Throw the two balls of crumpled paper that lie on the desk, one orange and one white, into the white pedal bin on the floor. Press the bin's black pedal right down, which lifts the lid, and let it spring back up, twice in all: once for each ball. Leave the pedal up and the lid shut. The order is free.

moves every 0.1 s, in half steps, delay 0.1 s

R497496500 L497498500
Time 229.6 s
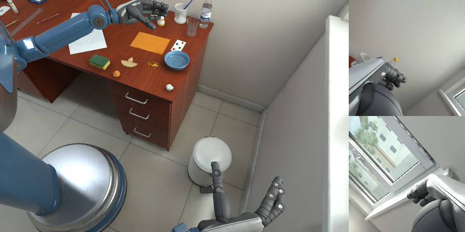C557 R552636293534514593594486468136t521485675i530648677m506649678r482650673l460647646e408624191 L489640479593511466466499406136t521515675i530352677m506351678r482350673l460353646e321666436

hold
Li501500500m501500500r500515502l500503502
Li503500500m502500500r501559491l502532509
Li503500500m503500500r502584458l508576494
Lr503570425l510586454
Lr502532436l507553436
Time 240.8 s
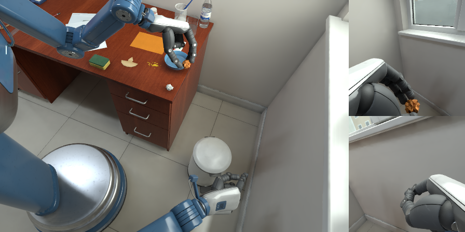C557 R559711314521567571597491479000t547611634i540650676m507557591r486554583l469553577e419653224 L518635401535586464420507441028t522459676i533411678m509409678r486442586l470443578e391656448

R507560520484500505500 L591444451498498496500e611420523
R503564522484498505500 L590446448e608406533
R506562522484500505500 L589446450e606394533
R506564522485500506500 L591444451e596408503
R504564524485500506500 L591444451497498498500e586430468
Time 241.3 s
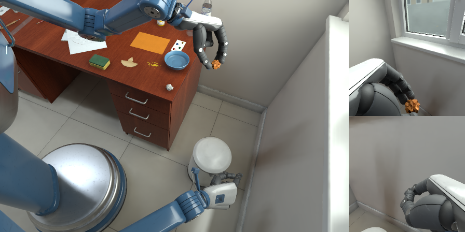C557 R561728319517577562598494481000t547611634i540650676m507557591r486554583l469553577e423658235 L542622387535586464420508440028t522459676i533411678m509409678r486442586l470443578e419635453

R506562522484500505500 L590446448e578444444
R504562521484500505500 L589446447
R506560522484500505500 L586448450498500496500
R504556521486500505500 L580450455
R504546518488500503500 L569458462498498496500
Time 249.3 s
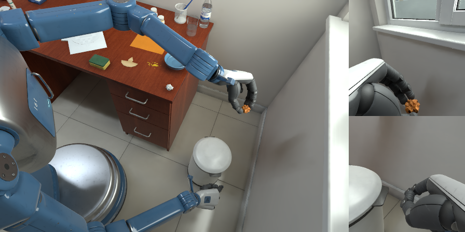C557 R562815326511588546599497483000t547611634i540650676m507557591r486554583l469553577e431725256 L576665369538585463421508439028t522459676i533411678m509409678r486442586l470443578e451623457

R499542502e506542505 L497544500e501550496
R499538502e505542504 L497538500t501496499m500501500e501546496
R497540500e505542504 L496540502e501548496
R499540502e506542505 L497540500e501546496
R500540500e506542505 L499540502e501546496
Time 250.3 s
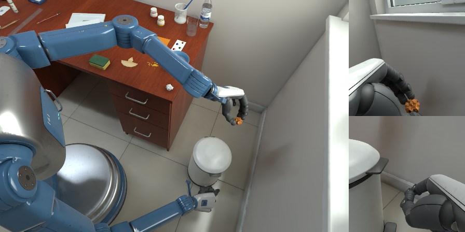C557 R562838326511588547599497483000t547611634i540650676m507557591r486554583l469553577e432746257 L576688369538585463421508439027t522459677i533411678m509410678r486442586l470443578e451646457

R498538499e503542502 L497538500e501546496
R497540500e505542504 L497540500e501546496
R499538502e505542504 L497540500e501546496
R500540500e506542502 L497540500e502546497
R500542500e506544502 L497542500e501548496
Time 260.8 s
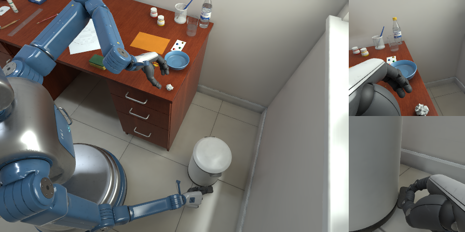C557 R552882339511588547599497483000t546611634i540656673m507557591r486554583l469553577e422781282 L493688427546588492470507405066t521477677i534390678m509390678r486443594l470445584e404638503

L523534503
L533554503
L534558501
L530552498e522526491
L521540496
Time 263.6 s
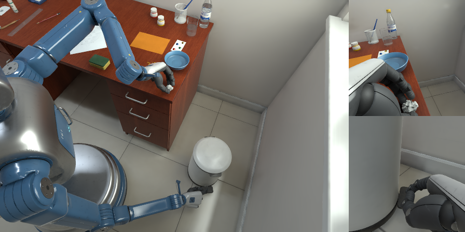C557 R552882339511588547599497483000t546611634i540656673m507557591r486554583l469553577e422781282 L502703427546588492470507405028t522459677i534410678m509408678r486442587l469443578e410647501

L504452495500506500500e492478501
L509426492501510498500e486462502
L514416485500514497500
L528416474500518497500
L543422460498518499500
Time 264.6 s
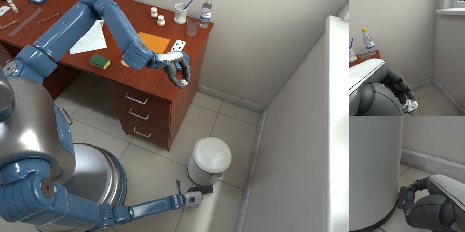C557 R552882339511588547599497483000t546611634i540656673m507557591r486554583l469553577e422781282 L520677411544588481450507414027t522458677i534411678m509409678r486442587l469443578e417634492

L582518427499518494500e559524452
L579532430498518493500e554526453
L577542433498518493500
L572556437498516496500
L570562438498514496500
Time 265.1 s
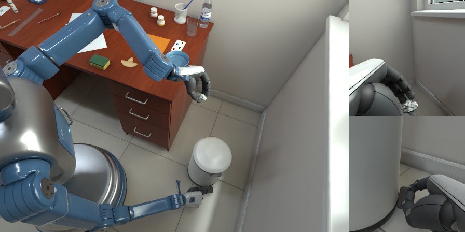C557 R552882339511588547599497483000t546611634i540656673m507557591r486554583l469553577e421781282 L541682394542587474437507423027t520458676i534411678m509409678r486442587l469443578e431638480

L568568438496514495500e547550455
L565570442496516495500e543546455
L564570443498516493500
L564572443499514494500
L559566447498514496500
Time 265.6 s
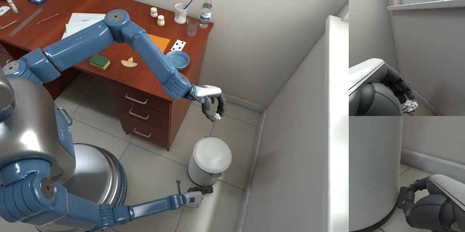C557 R552882339511588547599497483000t546611634i540656673m507557591r486554583l469553577e421781282 L559699378538586467427507432027t520458676i534411678m509409678r486442587l469443578e443648468

L552558452498512496500e530544455
Re506498502 L541548463498510496500
L532536472498508496500
L517518485
hold
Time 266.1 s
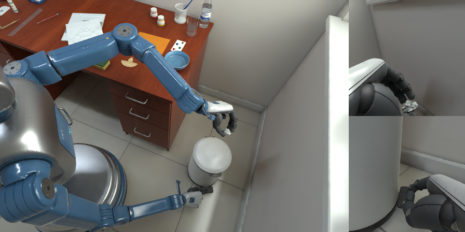C557 R552882339511588547599497483000t546611634i540656673m507557591r486554583l469553577e421781282 L572712367536586462420507441027t520458676i534411678m509409678r486442587l469443578e451657458

hold
hold
hold
hold
hold
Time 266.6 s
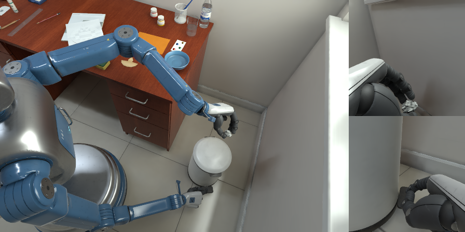C557 R552882339511588547599497483000t546611634i540656673m507557591r486554583l469553577e421781282 L573713366536585462420508441027t520458676i534411678m509409678r486442587l469443578e451658457

L498498503t501497499
hold
hold
hold
R500508500
R500520500
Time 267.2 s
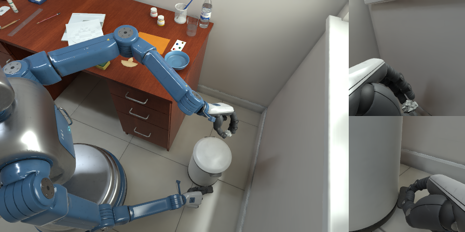C557 R552882339511588547599497483000t546611634i540656673m507557591r486554583l469553577e421781282 L573713366536585462420508441027t521458676i534411678m508409678r486442587l469443578e451658458

R498534499
R500538500
R499544502
R494552501
R492552501i495495502
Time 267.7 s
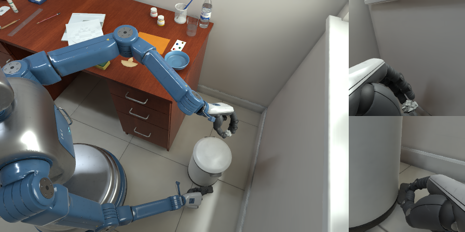C557 R553889339514587547598494483000t546611634i545660671m507557591r486554583l469553577e427779283 L572713366537585462420508441027t521458676i534411678m508409678r486442587l469443578e451658458

R492546501i494493503
R493534500
hold
Ri492490504
Ri491490504
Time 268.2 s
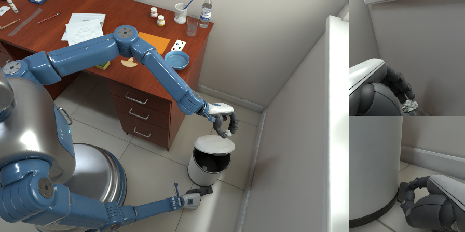C557 R553894339517587547598491483000t546611634i548662669m507557591r486554583l469553577e432778283 L573713366536585462420508441027t521458676i534411678m508409678r486442587l469443578e451659458

R494512501i490489505
Ri490489505
Ri489489505
Ri489486505 L499498502
Ri490485505
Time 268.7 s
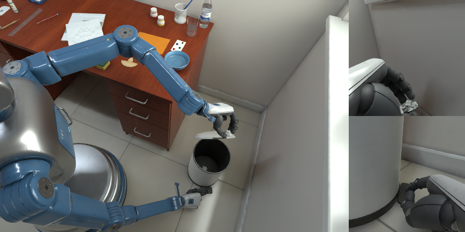C557 R553895339514587547598493484000t546611634i543661670m507557591r486554583l469553577e433777284 L572713366536585462420508441027t521458676i534411678m508409678r486442587l469443578e451658458

Ri492485505
hold
Ri493486505
Ri493486505 Lt500498500m500502500
Ri493486505 L499500502t500501500m500501500
Ri494486505 Li500499500m500499500
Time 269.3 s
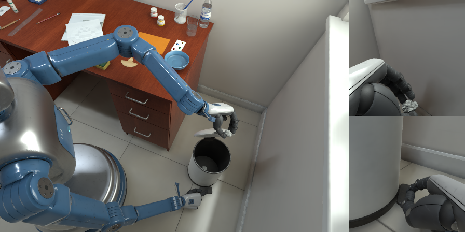C557 R553895339514587547598493484000t546611634i540657672m507557591r486554583l469553577e433777283 L572713366536585462420508441027t521458676i534411678m509409678r486442587l469443578e451658458

Ri494486504
Lt500501500i500498500m500498500
Ri495486504 Li500498500
R487512500 L497498500t500505500i500494500m500495500
Lt500508500i500490500m500493499r500500503l500500502
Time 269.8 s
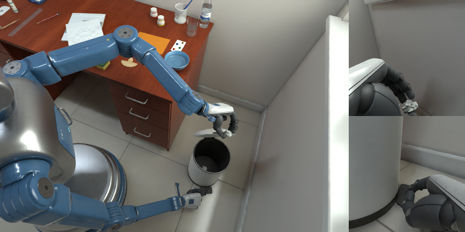C557 R553895339515587547598492483000t546611634i540656672m507557591r486554583l469553577e433777283 L573714366536585462420508441031t521460676i534409678m509406679r486442587l469443578e451659458

Ri495486504 Lt500511500i500488500m500490499r500502504l501502504
Lt500512500i500488500m500490500r500502504l501502504
Lt500510500i500490500m500490500r500500503l501501503
Lt500506500i500494500r500500502l500500502
Ri496486504 Lr500499502
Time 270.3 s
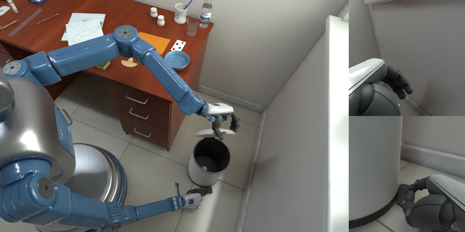C557 R553895339515587547598493483000t546611634i540656672m507557591r486554583l469553577e433777284 L572714366536585462420508441061t521475676i534393678m509393678r486444591l470445583e451659458

Ll500500501
Ri496487504
hold
hold
R488492503 L479484504
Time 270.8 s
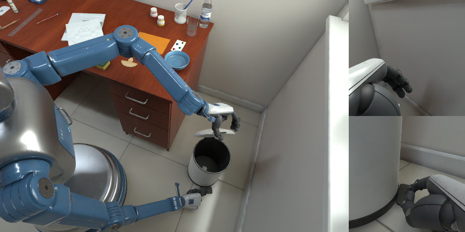C557 R553895338515587547598493483000t546611634i541656672m507557591r486554583l469553577e433777284 L572714366536585462420508441066t521477676i534390678m509390678r486443593l470445584e451659458

R489470501 L458468508
R492442501 L433448514
R502418497i499493502 L421438515e470466545
R508404483i501500500e456510481 L414434517e466460547
R512400469i503509497e472502458 L412436516e465462546
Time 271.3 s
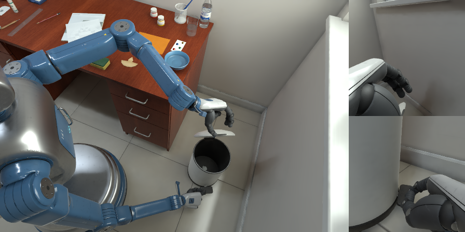C557 R552885338512588547598496483000t546611634i536643676m507557591r486554583l469553577e423781282 L561705369537585462420508440066t521477676i534390678m509390678r486443593l470445584e446654465

R518398453i504513496e495490418 L412436516e466464544
R520402445i503511497e508486398 L416440514e465464539
R516420449 L432450513
R511440466i501502499 L451464511
R505468484 L474480505
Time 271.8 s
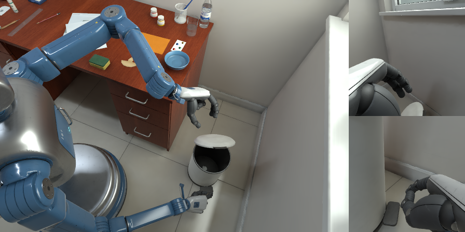C557 R556862327512588546598496482000t546611634i540656673m507557591r486554583l469553577e419780266 L541691372538585462420509440066t521477676i534390678m509390678r486443593l470445584e437645476

hold
L497498500
L497498500500500500500
R500496500
hold
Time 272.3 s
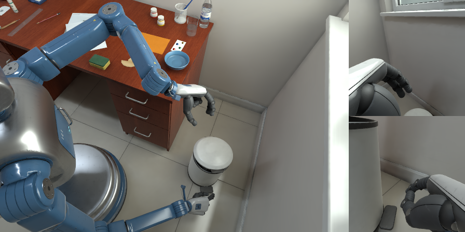C557 R557858325511588547598497483000t546611634i541656672m507557591r486554583l469553577e420779263 L538689372537585462420508440066t521477676i534390678m509390678r486443593l470445584e436643477

hold
hold
hold
hold
hold
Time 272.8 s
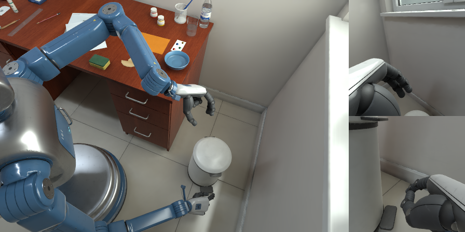C557 R557858325511588547598497483000t546611634i541656672m507557591r486554583l469553577e420779262 L538689372537585462420508440066t521477676i534390678m509390678r486443593l470445584e436643477

hold
hold
hold
hold
hold
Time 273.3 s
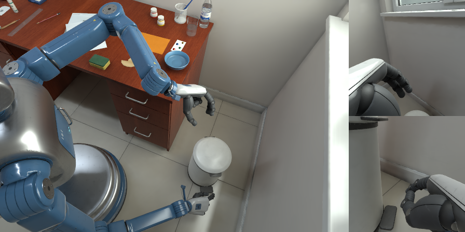C557 R557858325511588547598497483000t546611634i541656672m507557591r486554583l469553577e420779262 L538689372537585462420508440066t521477676i534390678m509390678r486443593l470445584e436643477

done
